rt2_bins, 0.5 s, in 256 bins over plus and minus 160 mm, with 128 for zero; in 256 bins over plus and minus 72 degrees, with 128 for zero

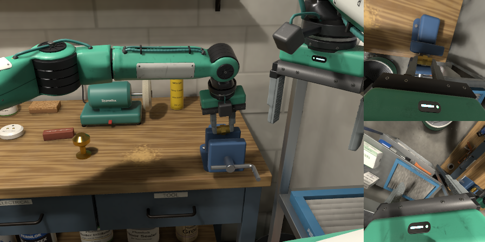R 573 -306 361, 0 0 -100, 0 100 0, 110. L 815 6 149, 24 9 -97, 71 -70 11, 36. Camera 120 -451 597, 67 58 -46, 66 -75 0

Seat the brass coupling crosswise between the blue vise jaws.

0 128 128 128 128 128 128 0 128 128 103 128 128 128 192
